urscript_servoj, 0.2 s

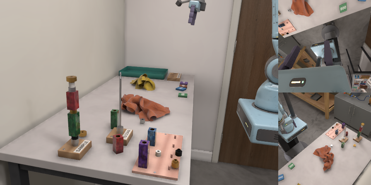R joints 16 3 -8 100 -18 87 137, 437 -136 413, 11 8 -99, -13 -99 -10, 72. Torso joints 525. Base. Camera 421 1055 399, 21 -93 -29, -97 -23 3
servoj([0.2720, 0.0602, -0.1400, 1.7396, -0.3076, 1.5162, 2.3902])
rq_move(0)
set_torso([0.525])
set_base([0.000, 0.000, 0.0000])

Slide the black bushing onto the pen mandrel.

servoj([0.2651, 0.0681, -0.1328, 1.7446, -0.2956, 1.4966, 2.3854])
